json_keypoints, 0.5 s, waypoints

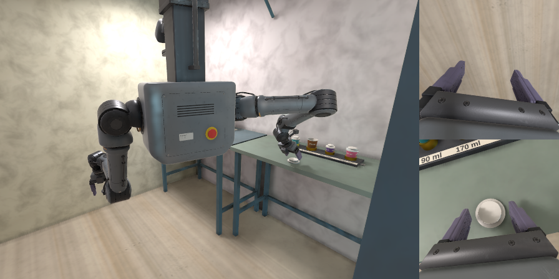R 107 -709 845, 10 -66 -74, -99 -15 0, 77. L 500 332 676, 7 -6 -100, -19 -98 4, 94. Base. Camera -745 277 1299, 86 -43 -28, -45 -89 -1
{"right": {"points": [95.1, -629.2, 934.1, 155.0, -701.6, 845.2, 59.2, -716.1, 845.2]}, "left": {"points": [491.9, 339.2, 795.9, 489.5, 276.4, 678.8, 511.0, 388.2, 673.9]}, "base": [0.0, 0.0, 0.000]}

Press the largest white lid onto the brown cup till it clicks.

{"right": {"points": [97.4, -641.4, 915.5, 148.1, -715.3, 826.6, 71.1, -726.9, 826.6]}, "left": {"points": [492.0, 338.9, 796.0, 489.7, 276.1, 678.9, 511.2, 388.0, 674.0]}, "base": [0.2, 0.0, 0.000]}
